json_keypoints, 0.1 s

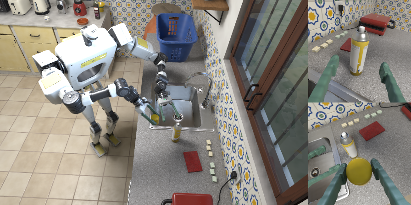R 741 50 1154, 57 35 -74, 52 -86 0, 52. L 752 203 1050, 87 -37 -33, -40 -92 -4, 95. Camera 1340 -581 2269, -47 48 -74, 68 73 4
{"right": {"points": [672.9, 8.9, 1242.9, 722.8, 81.1, 1153.6, 759.9, 19.8, 1153.5]}, "left": {"points": [647.9, 246.8, 1089.2, 729.3, 150.3, 1047.5, 775.2, 255.3, 1051.6]}}

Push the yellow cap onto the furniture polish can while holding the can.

{"right": {"points": [685.2, 24.7, 1245.4, 736.3, 95.5, 1156.3, 772.0, 37.7, 1156.7]}, "left": {"points": [664.5, 243.1, 1069.4, 747.3, 146.2, 1031.5, 792.2, 251.7, 1033.2]}}
